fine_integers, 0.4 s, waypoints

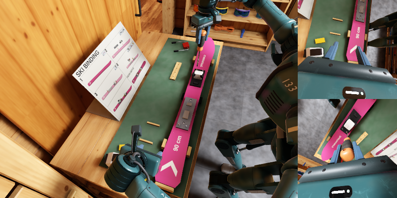R 415 -241 241, -1 2 -100, 62 78 1, 33. L 462 316 167, -2 -62 -79, -100 4 0, 56. Base. Camera 338 536 745, 28 -57 -77, -93 -36 -7
41490,-24135,24065,-10328,-29519,-199,3305,46213,31599,16743,17999,-18671,6188,5595,0,0,0

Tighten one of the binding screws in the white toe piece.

41464,-24311,22640,-3639,-31201,-53,0,46239,31618,16766,18001,-18673,6199,5595,-12,-18,0
